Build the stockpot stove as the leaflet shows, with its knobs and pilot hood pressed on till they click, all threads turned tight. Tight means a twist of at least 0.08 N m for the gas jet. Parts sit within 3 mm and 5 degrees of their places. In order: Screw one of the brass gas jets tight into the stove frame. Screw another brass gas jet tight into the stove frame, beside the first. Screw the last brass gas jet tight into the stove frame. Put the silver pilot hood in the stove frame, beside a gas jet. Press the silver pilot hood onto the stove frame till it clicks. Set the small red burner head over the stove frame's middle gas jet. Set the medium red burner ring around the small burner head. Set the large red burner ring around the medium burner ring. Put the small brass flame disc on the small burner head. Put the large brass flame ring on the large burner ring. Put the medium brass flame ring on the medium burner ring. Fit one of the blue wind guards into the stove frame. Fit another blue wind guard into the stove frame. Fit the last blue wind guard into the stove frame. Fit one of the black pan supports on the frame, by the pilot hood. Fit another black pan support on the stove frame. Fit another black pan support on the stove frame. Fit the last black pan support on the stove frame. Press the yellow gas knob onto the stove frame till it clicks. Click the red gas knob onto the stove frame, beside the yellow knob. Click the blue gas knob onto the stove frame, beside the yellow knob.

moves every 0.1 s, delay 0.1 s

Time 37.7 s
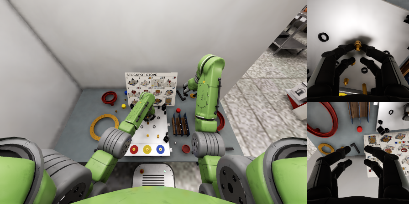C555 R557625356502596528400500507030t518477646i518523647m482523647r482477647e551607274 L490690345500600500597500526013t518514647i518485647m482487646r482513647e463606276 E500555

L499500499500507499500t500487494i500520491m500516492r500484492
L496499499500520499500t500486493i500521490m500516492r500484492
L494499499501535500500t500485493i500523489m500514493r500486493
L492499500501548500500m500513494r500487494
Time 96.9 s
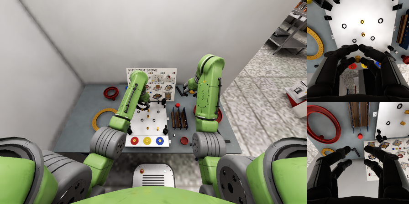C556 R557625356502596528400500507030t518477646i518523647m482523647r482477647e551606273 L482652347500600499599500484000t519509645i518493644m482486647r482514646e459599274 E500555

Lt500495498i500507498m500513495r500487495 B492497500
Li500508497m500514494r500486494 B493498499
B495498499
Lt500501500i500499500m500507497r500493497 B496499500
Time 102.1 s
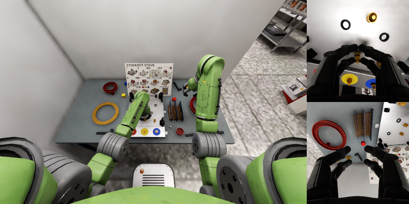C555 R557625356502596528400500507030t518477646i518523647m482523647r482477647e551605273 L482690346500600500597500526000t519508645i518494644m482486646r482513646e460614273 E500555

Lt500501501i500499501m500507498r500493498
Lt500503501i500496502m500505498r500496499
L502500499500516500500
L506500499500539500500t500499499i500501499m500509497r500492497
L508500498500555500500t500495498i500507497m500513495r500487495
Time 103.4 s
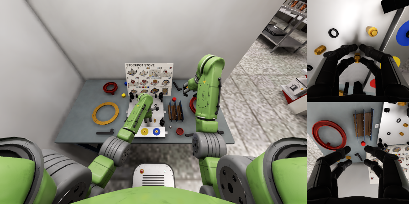C555 R557625356502596528400500507030t518477646i518523647m482523647r482477647e551605273 L488690342500600501510500401002t519509645i518492644m482486646r482513646e460619270 E500555

L497500490500559500500
L495500491500559500500t500501501i500499501m500508498r500494498
L494500493500559500500t500503501i500496502m500505499r500496499
L492500494500559500500
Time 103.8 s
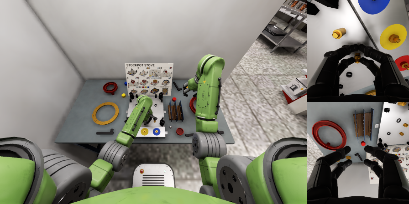C555 R557625356502596528400500507030t518477646i518523647m482523647r482477647e551605273 L487690339500600501433501426000t519508645i518495644m482486646r482513646e459622266 E500555

L491500496500559500500t500499499i500501499m500509497r500492497
L491501498500560500500t500495498i500507497m500513495r500487495
L491501500500560501500t500494498i500508496m500514494r500486494
L491500501500559501500i500506497
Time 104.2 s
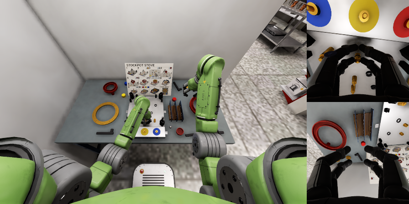C555 R557625356502596528400500507030t518477646i518523647m482523647r482477647e551605273 L483690337501600500400501502000t519508644i518494644m482487647r482514646e457625264 E500555

L492500503500559500500t500501500i500499500m500507497r500493497
L493500505500559500500t500503501i500496502m500504499r500495499
L494500506500560500500i500497501r500495498
L496500507500560500500t500499500i500501500m500508497r500491497
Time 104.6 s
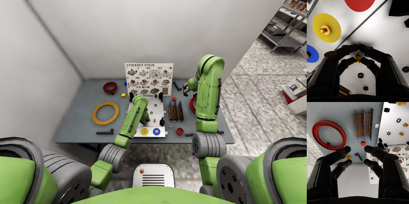C555 R557625356502596528400500507030t518477646i518523647m482523647r482477647e551605273 L480690339500600500435500576000t519509645i518493644m482487646r482514646e457627265 E500555

L498500508500559500500t500495498i500507497m500513495r500486495
L500500508501559500500r500486495
L502500508501559500500r500486494
L502500505501543500500t500501500i500499500m500507497r500492497
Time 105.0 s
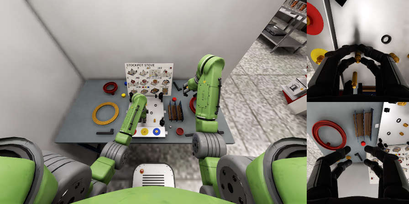C555 R557625356502596528400500507030t518477646i518523647m482523647r482477647e551605273 L479690342500600499503501600000t519507645i518494644m482487646r482514646e457629268 E500555

L501500502500520500500t500503501i500496501m500504498r500495498
Li500497501
Lt500499499i500501499m500508497r500492497
Lt500495498i500507497m500513495r500487495
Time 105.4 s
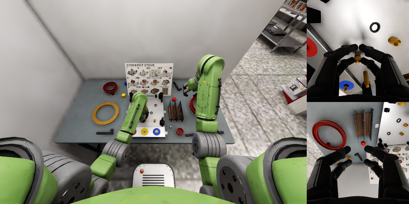C555 R557625356502596528400500507030t518477646i518523647m482523647r482477647e551605273 L479690344500600499550500587002t519510645i518492644m482486646r482514646e458629270 E500555

Lt500495498m500514495r500486495
hold
Lm500512495r500487495
L500499498500498500500t500502500i500498500m500507497r500493497
L500499497500493500500t500509502i500490503m500498500r500502500
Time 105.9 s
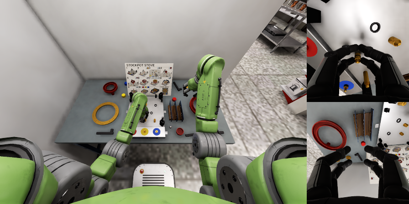C555 R557625356502596528400500507030t518477646i518523647m482523647r482477647e551605273 L479690344500600500550500587000t519507644i518495643m482487646r482513646e458629270 E500555

L500500496500483500500t500512502i500486503m500494500r500506500
L500500495500471500500m500493501r500506501
L501499493500456501500t500505501r500505500
L503499492500445501500
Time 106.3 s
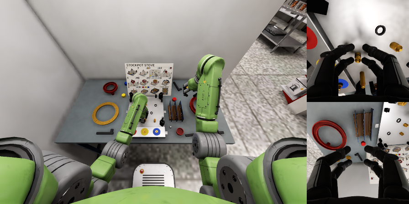C555 R557625356502596528400500507030t518477646i518523647m482523647r482477647e551605273 L479690343500600500528500596020t519518646i518483646m482482646r482518646e458629269 E500555

L504499492500440500500m500499500r500501500
L504500494500439500500
L505499496500439500500
L506499498500439500500
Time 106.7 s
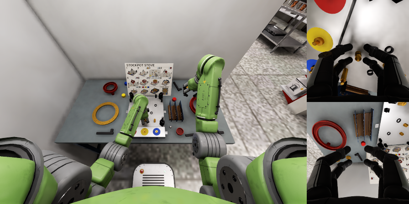C555 R557625356502596528400500507030t518477646i518523647m482523647r482477647e551605273 L481690340500600500449500586024t519520647i518480646m482480647r482521647e458627267 E500555

L505499500500439500500
L504500501500438500500
L503500502500438500500
L502499502500439500500
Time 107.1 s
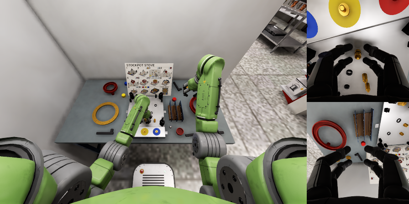C555 R557625356502596528400500507030t518477646i518523647m482523647r482477647e551605273 L483690340500600500401500517024t519520647i518480646m482480647r482521647e458624267 E500555

L500499502500439500500
L498499502500439500500
L496500502500438500500
L496499500500438500500
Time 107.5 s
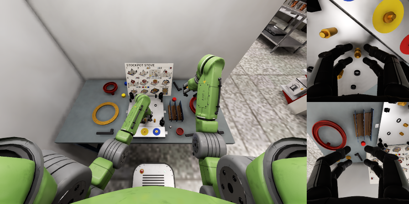C555 R557625356502596528400500507030t518477646i518523647m482523647r482477647e551605273 L483690341500600500418500443024t519520647i518480646m482480647r482521647e459620269 E500555

L496499498500439500500
L497499497501439500500
L497500496500439500500
L498499495500439500500
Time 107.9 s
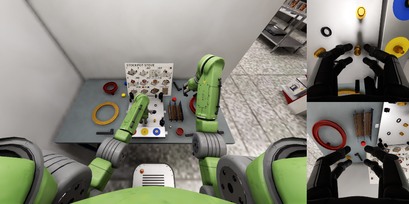C555 R557625356502596528400500507030t518477646i518523647m482523647r482477647e551605273 L482690341500600500502500400024t519520647i518480646m482480647r482521647e458617269 E500555

L499499493500439500500
L501500492500439500500
L503500493500438500500
L505499494500438500500
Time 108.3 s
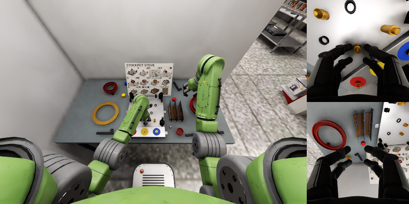C555 R557625356502596528400500507030t518477646i518523647m482523647r482477647e551605273 L482690339500600500577500437024t519520647i518480646m482480647r482521647e458614267 E500555

L506499494500439500500
L507500495500446500500
L504500497500468500500
L501499499500488500500
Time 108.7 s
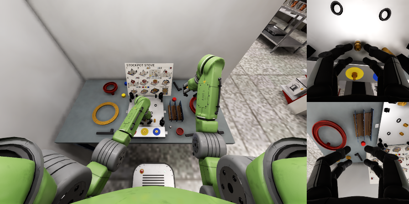C555 R557625356502596528400500507030t518477646i518523647m482523647r482477647e551605273 L484690337500600500599500516024t519520647i518480646m482480647r482521647e458611266 E500555

hold
hold
L500500500500502500500t500496500i500503500m500504500r500496500
Lt500495500i500504500m500505500r500495500e500503502
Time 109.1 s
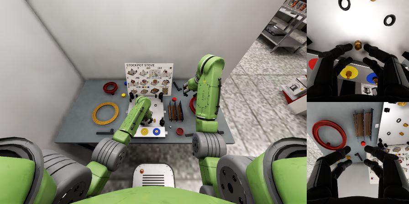C555 R557625356502596528400500507030t518477646i518523647m482523647r482477647e551605273 L484690337500600500596500526024t519520647i518480646m482480647r482521647e459610266 E500555

L500499500500502500500t500495500i500504500m500505500r500495500
Lt500495500i500504500m500505500r500495500
L499499499500502500500t500496500i500504500m500505500r500495500
Lt500499499i500502499m500503499r500498499
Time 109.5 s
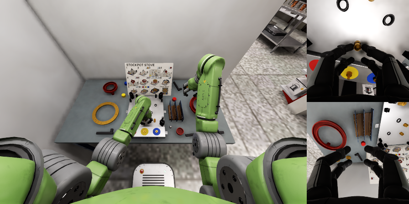C555 R557625356502596528400500507030t518477646i518523647m482523647r482477647e551605273 L485690338500600500597500524014t519514647i518484647m482485647r482515647e459610267 E500555

L499500499500503500500t500494497i500510496m500509496r500491496
L499499499500507500500t500488494i500517492m500515492r500485492
L497499498500520500500t500486493i500520490m500517491r500483491
L494499498500535500500t500487494i500520491m500512494r500488494
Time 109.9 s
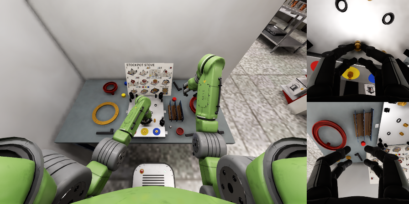C555 R557625356502596528400500507030t518477646i518523647m482523647r482477647e551605273 L484690338500600500598500519011t519512646i518486646m482494643r482507643e459611267 E500555

L492498499501548500500t500487494i500520491m500512494r500488494
L491498501501556500500r500488495
L492499503500559500500
L493498505500560500500
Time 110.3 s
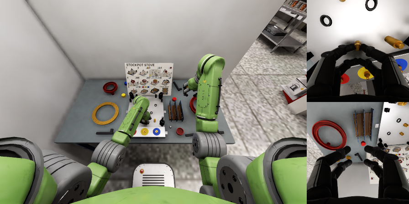C555 R557625356502596528400500507030t518477646i518523647m482523647r482477647e551605273 L481690338500600500591500458010t519512646i518486646m482495643r482506643e458613265 E500555

L494498506500560500500
L496499507501560499500
L498499508501560499500
L500498508500560500500
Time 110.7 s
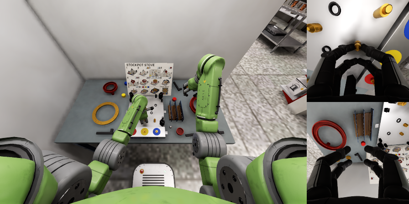C555 R557625356502596528400500507030t518477646i518523647m482523647r482477647e551605273 L479690340500600500528500404010t519512646i518486646m482494643r482506643e457615267 E500555

L502498508500560500500
L504499507500560500500
L506498506501560500500
L508498505501560500500
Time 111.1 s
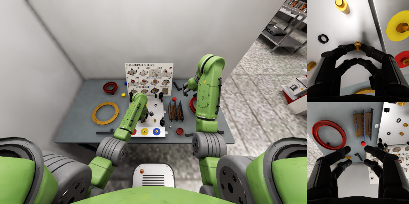C555 R557625355502596528400500507030t518477646i518523647m482523647r482477647e551605273 L480690344500600500446500416010t519512646i518486646m482494643r482506643e458618270 E500555

L509499503500560499500
L509499501500560499500
L510499499500559500500
L510498497500559500500
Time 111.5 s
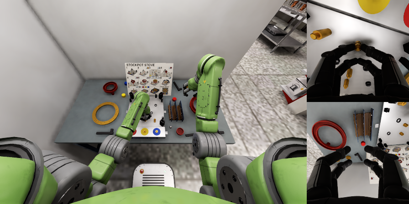C556 R557625355502596528400500507030t518477646i518523647m482523647r482477647e551605273 L483690346500600500401500486010t519512646i518486646m482494643r482506643e460620272 E500555

L509498495500560500500
L508499493500560500500
L507499491500560500500
L506499490500560500500
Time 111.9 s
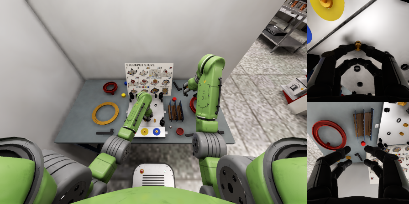C556 R557625355502596528400500507030t518477646i518523647m482523647r482477647e551605272 L486690345500600500424500565010t519513646i518487645m482494643r482506643e461622272 E500555

L504499489500559500500
L502499489500559500500
L500499489500560500500
L498499490499556500500
